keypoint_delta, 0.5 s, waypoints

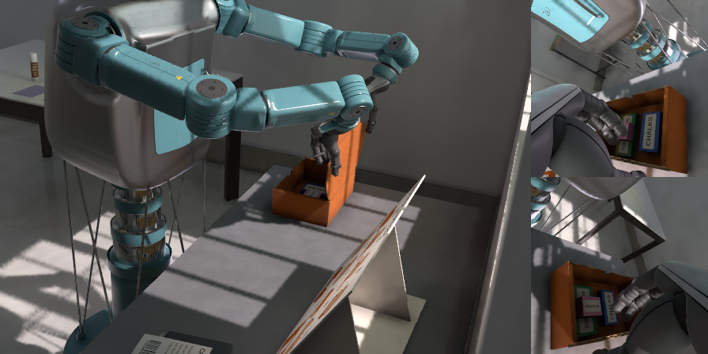R 169 596 1357, 17 98 9, -38 -2 92, 46, tips 15 16 125, 21 77 125, 5 77 126. L 266 597 1587, 5 98 -18, 94 1 34, 44, tips 15 -18 124, 21 -76 125, 4 -76 125. Base. Camera 763, 2 42 91, 100 -5 0

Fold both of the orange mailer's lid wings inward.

R498503511496502503532495503t500501500i500500500m500500500 L491504495501502505511493469t500500500i500500500 B500500500
